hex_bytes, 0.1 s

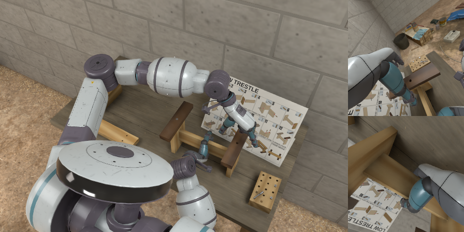R 112 1123 807, 44 -17 88, 7 99 15, 25, tips 21 29 150, 29 81 151, 6 67 151. L 212 978 697, 0 100 0, -87 0 49, 85, tips 21 14 152, 22 -129 153, 9 -55 93. Base. Camera 1222, -3 77 64, 100 4 0

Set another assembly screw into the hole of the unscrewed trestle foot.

800800800800800800EB680080080080080080080080080080080078D800800800499800800800800800800800800800800800800
